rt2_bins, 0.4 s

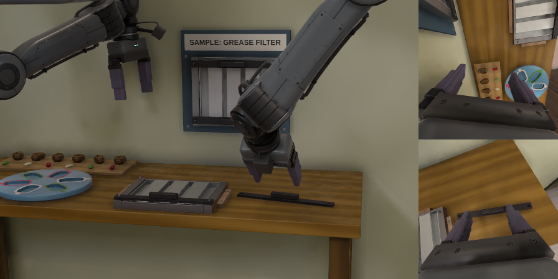R 274 -391 60, 66 -12 -74, -18 -98 0, 73. L 463 -22 200, -1 -11 -99, -95 31 -3, 94. Camera -1105 -565 460, 95 22 -23, 22 -98 -2

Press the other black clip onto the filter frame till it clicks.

0 131 121 120 128 128 127 57 128 128 128 128 128 128 0
